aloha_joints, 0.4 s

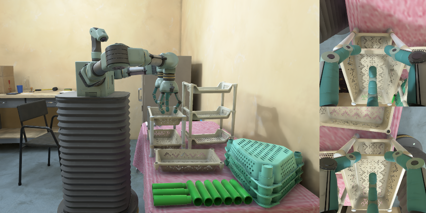R joints 118 57 -115 106 -108 103 36, 464 -339 244, 0 0 -100, -92 40 0, 51, tips 0 -34 146, 29 17 147, -29 17 147. L joints 96 6 -83 95 -124 119 86, 436 -55 243, 0 0 -100, 81 59 0, 51, tips 0 34 146, 29 -17 147, -29 -17 147. Torso joints 312. Base. Camera 410 -1449 459, 1 98 -17, 100 -1 1
[1.667, 0.099, -1.450, 1.665, -2.170, 2.084, 1.503, 0.36, 0.000, 0.034, 0.146, 0.029, -0.017, 0.147, -0.029, -0.017, 0.147, 2.060, 1.000, -2.008, 1.843, -1.893, 1.795, 0.623, 0.36, 0.000, -0.034, 0.146, 0.029, 0.017, 0.147, -0.029, 0.017, 0.147, 0.312, 0.000, 0.000, 0.000]

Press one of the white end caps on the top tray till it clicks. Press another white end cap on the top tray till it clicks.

[1.682, 0.093, -1.477, 1.547, -2.158, 2.063, 1.404, 0.23, 0.000, 0.025, 0.147, 0.020, -0.012, 0.147, -0.020, -0.012, 0.147, 2.026, 0.930, -1.999, 1.722, -1.875, 1.783, 0.576, 0.24, 0.000, -0.025, 0.146, 0.021, 0.012, 0.147, -0.022, 0.013, 0.147, 0.312, 0.000, 0.000, 0.000]
